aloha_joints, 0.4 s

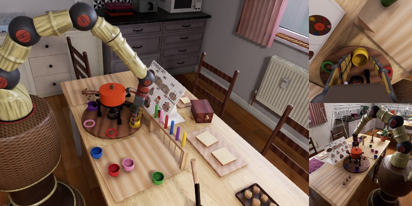R joints 33 34 31 77 7 46 26, 542 -299 69, -8 16 -98, -90 -43 0, 67. Torso joints 249. Base. Camera -231 -1028 927, 65 50 -57, 65 -75 7
[0.574, 0.595, 0.547, 1.352, 0.129, 0.799, 0.460, 0.51, 0.249, 0.000, 0.000, 0.000]

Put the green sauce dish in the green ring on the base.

[0.627, 0.502, 0.501, 1.377, 0.104, 0.905, 0.433, 0.56, 0.249, 0.000, 0.000, 0.000]
